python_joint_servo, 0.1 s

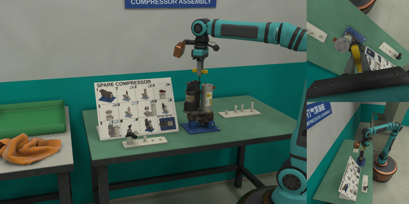R joints -30 -8 97 0 91 -8, 506 254 1065, 0 -1 -100, -61 79 -1, 17. Camera -814 1163 1444, 85 -42 -32, -44 -90 0
arm.servo_j([-0.521, -0.139, 1.692, -0.007, 1.586, -0.134])
arm.gripper.move(0.017)

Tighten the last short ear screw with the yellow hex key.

arm.servo_j([-0.517, -0.140, 1.693, 0.002, 1.587, -0.801])
arm.gripper.move(0.000)
